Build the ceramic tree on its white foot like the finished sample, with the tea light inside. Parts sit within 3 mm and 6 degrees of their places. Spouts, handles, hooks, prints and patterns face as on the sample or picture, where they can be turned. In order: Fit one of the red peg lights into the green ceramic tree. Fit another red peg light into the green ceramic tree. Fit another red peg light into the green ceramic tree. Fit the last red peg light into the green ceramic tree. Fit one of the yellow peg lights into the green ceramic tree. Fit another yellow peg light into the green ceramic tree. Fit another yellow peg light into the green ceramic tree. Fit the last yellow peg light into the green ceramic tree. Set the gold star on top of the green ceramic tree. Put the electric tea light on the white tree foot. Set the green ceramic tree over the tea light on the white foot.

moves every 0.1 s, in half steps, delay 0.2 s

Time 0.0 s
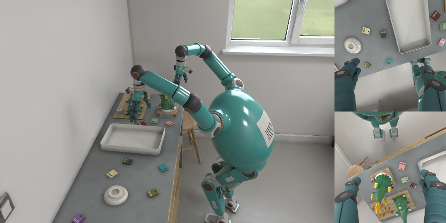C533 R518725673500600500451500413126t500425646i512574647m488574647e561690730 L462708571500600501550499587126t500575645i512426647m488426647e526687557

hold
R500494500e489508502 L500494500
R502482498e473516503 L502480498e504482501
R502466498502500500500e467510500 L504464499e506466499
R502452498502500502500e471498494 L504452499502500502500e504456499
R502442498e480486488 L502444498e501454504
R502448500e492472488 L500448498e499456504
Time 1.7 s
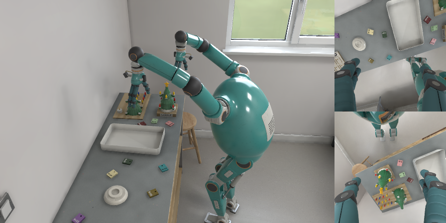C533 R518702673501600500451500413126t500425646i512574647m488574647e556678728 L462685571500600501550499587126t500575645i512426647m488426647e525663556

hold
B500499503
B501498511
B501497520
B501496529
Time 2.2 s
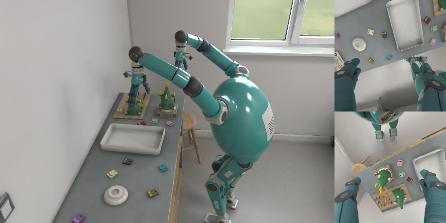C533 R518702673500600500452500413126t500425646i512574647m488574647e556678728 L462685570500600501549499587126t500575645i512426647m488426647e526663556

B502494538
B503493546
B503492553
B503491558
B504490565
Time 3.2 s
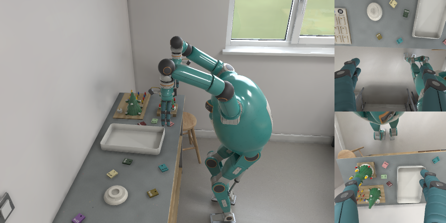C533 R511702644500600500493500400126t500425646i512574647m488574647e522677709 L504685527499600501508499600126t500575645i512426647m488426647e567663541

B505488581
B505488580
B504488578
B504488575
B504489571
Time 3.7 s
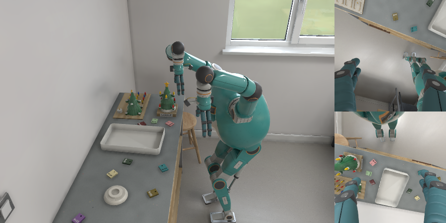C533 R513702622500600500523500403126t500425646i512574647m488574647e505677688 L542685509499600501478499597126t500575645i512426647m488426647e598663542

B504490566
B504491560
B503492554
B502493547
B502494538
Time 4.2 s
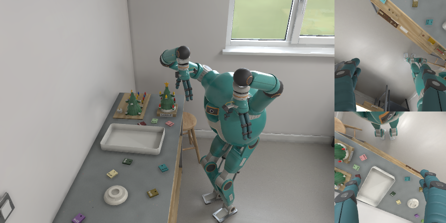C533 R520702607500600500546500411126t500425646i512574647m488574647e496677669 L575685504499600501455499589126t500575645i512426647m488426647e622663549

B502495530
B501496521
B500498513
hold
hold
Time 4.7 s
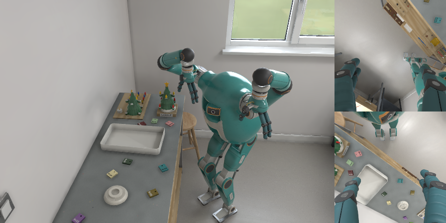C533 R524702601500600500555500417126t500425646i512574647m488574647e493677660 L590685504499600500446499584126t500575645i512426647m488426647e632663554

hold
hold
hold
hold
hold
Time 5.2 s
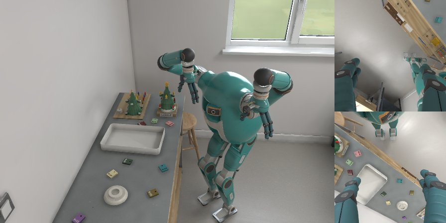C533 R524702601500600500555500417126t500425646i512574647m488574647e493677660 L590685504499600500446499584126t500575645i512426647m488426647e632663554

R492504511t500506500i500494500m500494500e493494517
R483508523t500512500i500488500m500488500e484488540
R471514545500498500500t500511500i500489500m500489500e475482567
R458522563500496500500t500510499i500490499m500490499e471478590
R449528576500494500500t500507500i500489500m500489500e470482606
R444530583500494498500t500506500i500489500m500489500e466502604
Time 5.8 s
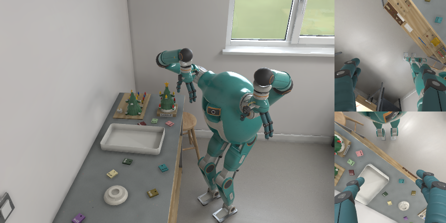C533 R519704608500600500556500417109t500436646i512562647m488562647e488674673 L590685504499600501446499584126t500575645i512426647m488426647e632663554

R443530585500494498500t500505500i500488500m500488500e464522597
R441532585500494500500t500506500i500489500m500489500e469530592
R442532583500494500500t500507500i500489500m500489500e476532595
R443532585500494500500t500508500i500488500m500488500
R443530585500492500500t500509500i500488500m500488500
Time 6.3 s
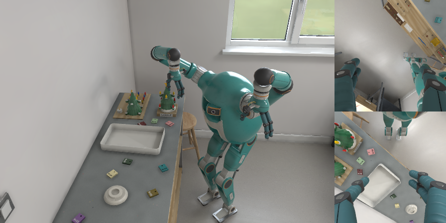C533 R504713630500600499561499421083t500446646i512546647m488546647e480679701 L590685504499600500446499584126t500575645i512426647m488426647e632663554

R443530585500492498500t500509500i500488500m500488500
R443532585502494498500t500509500i500488500m500488500
R444532583502494500500t500509500i500488500m500488500
R444532583500492500500t500511500i500487500m500487500e526526590
R443532585500492500500t500512500i500489500m500489500
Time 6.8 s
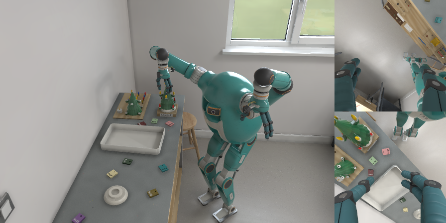C533 R488721654502600499566498425053t500459646i512529647m488529647e480689727 L590685504499600500446499584126t500575645i512426647m488426647e632663554

R443530585500492500500t500512500i500494500m500494500
R443530585500492500500t500513500i500496500m500496500
R441532585500492500500t500513500
R441532585500492500500t500506498i500493498m500493498
R444532583500494500500t500503500i500499500m500499500
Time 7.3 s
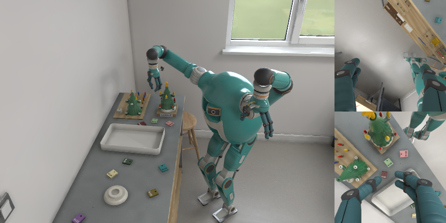C533 R472730677502600498571497430024t500476646i512517647m488517647e490695749 L590685504499600500446499584126t500575645i512426647m488426647e632663554

R444532583500494500500t500502500
R444530583500492500500
R443530585500492502500t500502500i500501500m500501500
R441532585502494502500
R444532583502496500500
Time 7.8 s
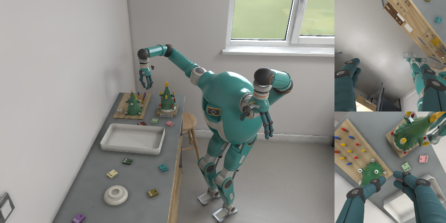C533 R456739700503600498576496435016t500482646i512515647m488515647e500697760 L590685504499600500446499584126t500575645i512426647m488426647e632663554

R447528576500496500500
R453524568500496500500
R464518550
R478512529502498502500
R492506513
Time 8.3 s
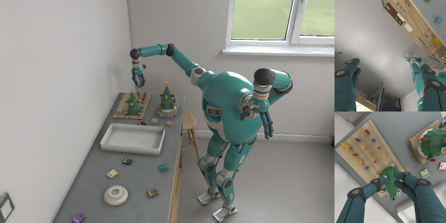C533 R443746719503600498578496438015t500483646i512515647m488515647e503697762 L590685504499600500446499584126t500575645i512426647m488426647e632663554

R497500504
R500498500500500500500
R500500498
hold
hold
R498508502
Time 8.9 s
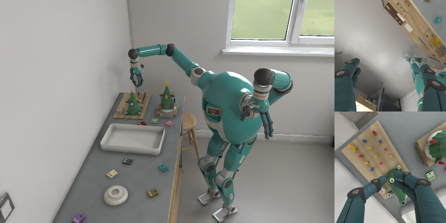C533 R440747723503600498579497439015t500483646i512515647m488515647e503698762 L590685504499600500446499584126t500575645i512426647m488426647e632663554

R495522505
R490542510
R485560514
R481576517
R480584519
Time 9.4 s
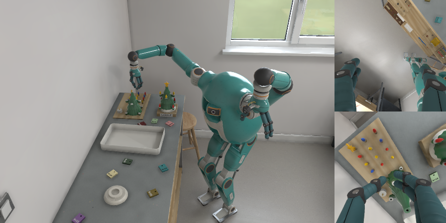C533 R438756725503600498579497439015t500483646i512515647m488515647e502698762 L590685504499600500446499584126t500575645i512426647m488426647e632663554

R482580519
R485568517
R488546512
R493528507
hold
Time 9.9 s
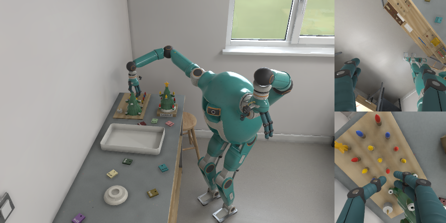C533 R433775730503600498579496439015t500483646i512515647m488515647e499701760 L590685504499600500446499584126t500575645i512426647m488426647e632663554

R500504502
hold
R500500500
hold
R498506500
R498514502
R497524504
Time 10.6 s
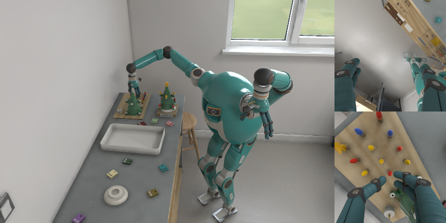C533 R433778730503600498579497439015t500483646i512515647m488515647e498701760 L590685504499600500446499584126t500575645i512426647m488426647e632663554

R497530506t500504500i500496500m500496500
R497526504t500505500i500495500m500495500
R500518500t500505500i500495500m500495500
Rt500505500i500495500m500495500
R500504500t500505500i500495500m500495500
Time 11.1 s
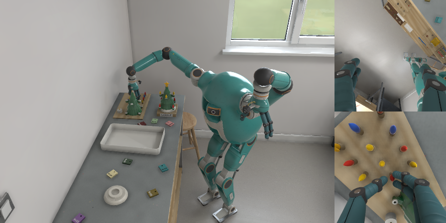C533 R432784731503600498579496438007t500487646i512511647m488511647e497703759 L590685504499600500446499584126t500575645i512426647m488426647e632663554

Rt500501500i500495500m500495500
Rt500502499i500498499m500499499
R500500500t500503498i500497498m500498498
Rm500499499
Ri500498499
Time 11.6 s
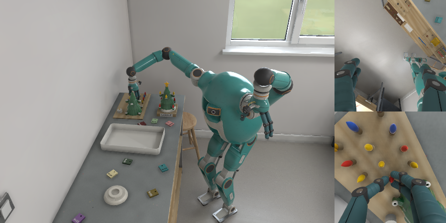C533 R432784731503600498579496439002t500489646i512509647m488508647e497703759 L590685504499600500446499584126t500575645i512426647m488426647e632663554

hold
R500498500
R500488500
R502476498
R508466491500498500500
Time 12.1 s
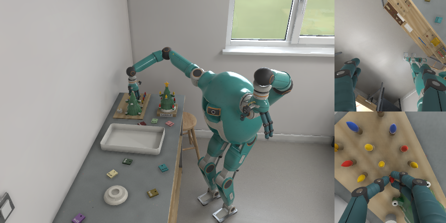C533 R432783731503600498579496439002t500490645i512509647m488509647e497703759 L590685504499600500446499584126t500575645i512426647m488426647e632663554

R518460481
R538462462500496500500
R553472445500494500500
R554484439500492500500
R544496439498494500500
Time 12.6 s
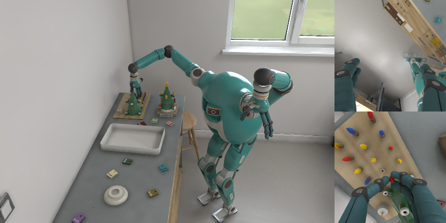C533 R440774723502600498581497441002t500490645i512509647m488509647e501699762 L590685504499600500446499584126t500575645i512426647m488426647e632663554

R525504452498496500500
R510506467
R503504484
hold
hold
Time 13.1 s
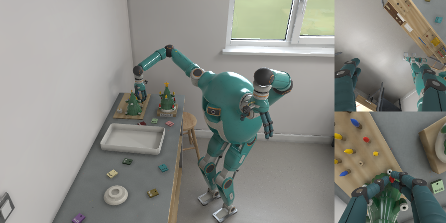C533 R446774712502600498583497444002t500490645i512509647m488509647e501699761 L590685504499600500446499584126t500575645i512426647m488426647e632663554

hold
R498504500
R498508500
R498510502
R497510504
R497508504
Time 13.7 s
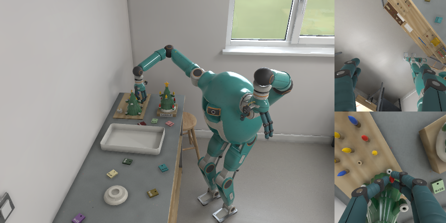C533 R446775712503600497583496444002t500490645i512509647m488509647e501699761 L590685504499600500446499584126t500575645i512426647m488426647e632663554

R498508502
R496510501
R496510501
R498510502
R500510500
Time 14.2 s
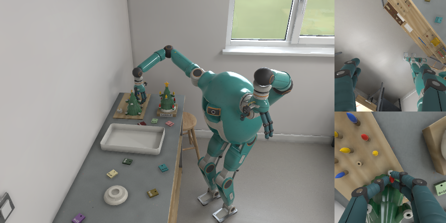C533 R445778713503600497583496444002t500490645i512509647m488509647e500700760 L590685504499600500446499584126t500575645i512426647m488426647e632663554

R500510500
R500510500
R500510500
R500510500
R500510500
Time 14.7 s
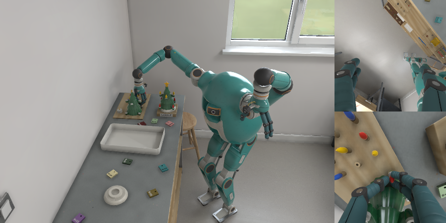C533 R445781713503600497583496444002t500490645i512509647m488509647e499701760 L590685504499600500446499584126t500575645i512426647m488426647e632663554

R500508500
R500506500
hold
hold
hold
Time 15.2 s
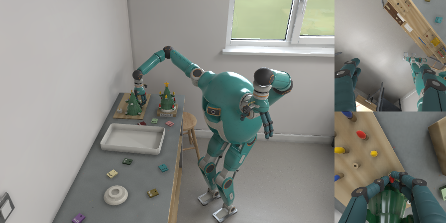C533 R445783713503600497583496444002t500490645i512509647m488509647e499701760 L590685504499600500446499584126t500575645i512426647m488426647e632663554

Rt500501500i500499500
Rt500501500i500499500m500499500
Rt500498500i500502500m500502500
Rt500497500i500503500m500503500
Rt500496500i500504500m500505500
Rt500496500i500506500m500506500
Rt500497500i500504500
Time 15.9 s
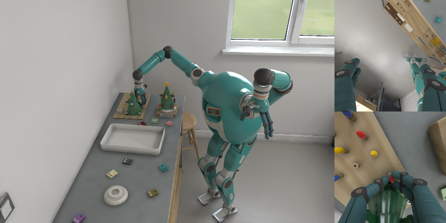C533 R445783713503600497583496444005t500488645i512511647m488510647e499701760 L590685504499600500446499584126t500575645i512426647m488426647e632663554

Rt500498500
Rm500501500
Rt500499500
R500494500
R500484500
R500474500
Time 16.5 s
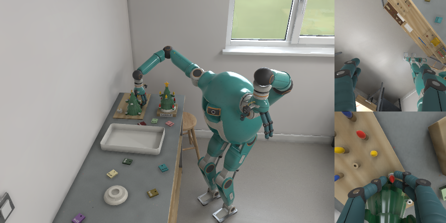C533 R445783713503600497583496444015t500484645i512516647m488516647e499701760 L590685504499600500446499584126t500575645i512426647m488426647e632663554

R500468502
R501470516500502500500
R503480537500504500500
R507490558500506500500
R516498578502510498500
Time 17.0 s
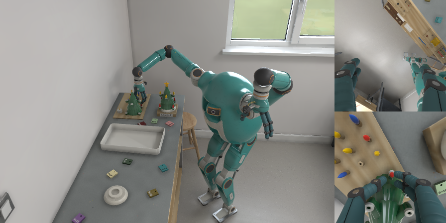C533 R445776715502600497582497443015t500484645i512516647m488516647e502699762 L590685504499600500446499584126t500575645i512426647m488426647e632663554

R515504582502510498500
R508508577500508500500
R501510561500506500500
R497508538500504500500
R496506520
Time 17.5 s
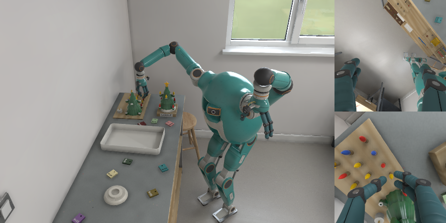C533 R448776734503600498578497437015t500484645i512516647m488516647e511695766 L590685504499600500446499584126t500575645i512426647m488426647e632663554

hold
hold
hold
R500506500
R500514500
R500526502
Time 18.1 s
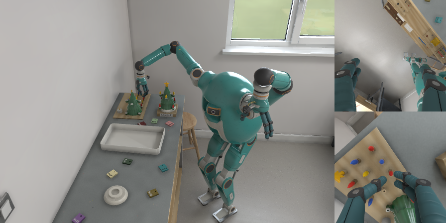C533 R447777739503600498577497436015t500484645i512516647m488516647e512694766 L590685504499600500446499584126t500575645i512426647m488426647e632663554

R500532502t500504500i500495500m500495500
R500528500t500505500i500494500
R500518500t500505500i500494500m500495500
R500508500t500505500i500494500m500494500
Rt500505500i500494500m500494500
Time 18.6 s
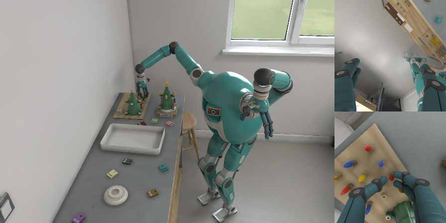C533 R447784739503600498577496436008t500487646i512512647m488512647e510695766 L590685504499600500446499584126t500575645i512426647m488426647e632663554

Rt500501500i500498500m500494500
Rt500503499i500497499m500498499
Rt500503498i500497498
Rm500499498
hold
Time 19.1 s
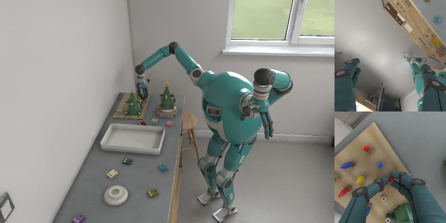C533 R447784739503600498577497436002t500489646i512508648m488508647e510695765 L590685504499600500446499584126t500575645i512426647m488426647e632663554

hold
R500488500
R500474498500502500500
R502462488500512500500
R504456476500524500500
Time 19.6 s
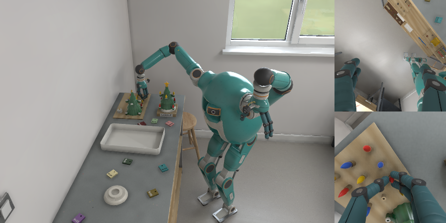C533 R447784739503600498577497436002t500490645i512508647m488509646e510695766 L590685504499600500446499584126t500575645i512426647m488426647e632663554

R509460463500530500500
R515472454500532498500e505504505
R517480450500534498500
R517486452500536500500
R518492457500536500500
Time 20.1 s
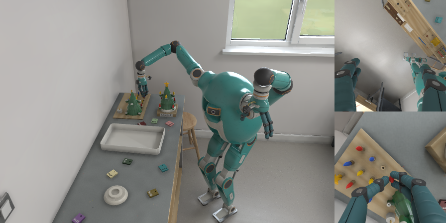C533 R450773730502600497559497419002t500490645i512508647m488509646e512694766 L590685504499600500446499584126t500575645i512426647m488426647e632663554

R518494457500536500500
R516494456500534500500
R514496456498534500500
R514498458498536500500
R512498457500536500500
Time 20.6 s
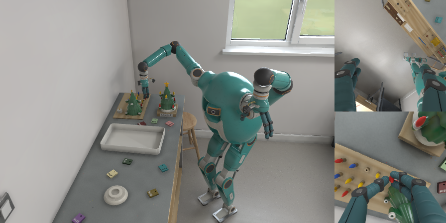C533 R454771719501600498532497405002t500490645i512508647m488509646e511694766 L590685504499600500446499584126t500575645i512426647m488426647e632663554

R510500457500536500500
R506500454500536500500
R502500456498534500500
R498502455498534500500
R492502454500536500500
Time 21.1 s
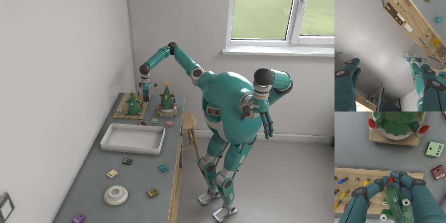C533 R457770706500600497495497400002t500490645i512508647m488509646e505696763 L590685504499600500446499584126t500575645i512426647m488426647e632663554

R486502455500536500500
R478504457500536500500
R467504459500534500500
R456508463500534500500
R453510471500532500500
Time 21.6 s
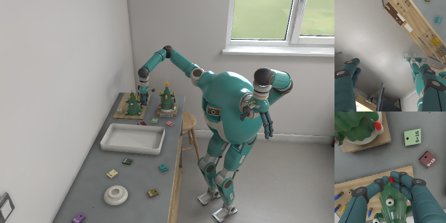C533 R454771695499600497466497406002t500490645i512508647m488509646e497700758 L590685504499600500446499584126t500575645i512426647m488426647e632663554

R461512480500524500500
R476514489500516502500
R489510496500508502500
hold
hold
